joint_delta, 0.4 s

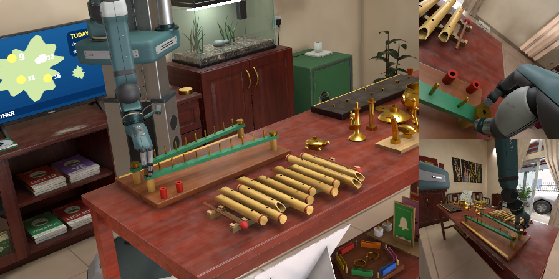R joints -34 60 110 -27 0, 486 308 870, 0 0 -100, 83 56 0, 10, tips 14 29 124, 17 65 126, 7 45 69. Torso joints 801. Base. Camera 1891 1069 1551, -87 -34 -36, -33 94 -10

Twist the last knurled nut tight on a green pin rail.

R500500500500500507t502495500i498504499m500500499 B500500500
